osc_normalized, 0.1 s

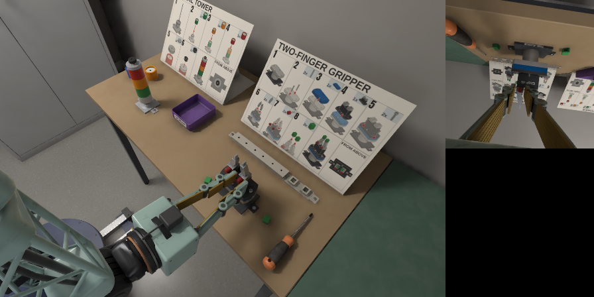R 647 -521 136, 98 0 -21, 0 100 0, 26. Base. Camera 428 -722 687, 40 44 -80, 73 -69 -1

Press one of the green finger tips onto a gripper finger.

[-0.026, -0.003, 0.011, -0.007, 0.003, 0.012, 0.71, 0.000, 0.000, 0.000]
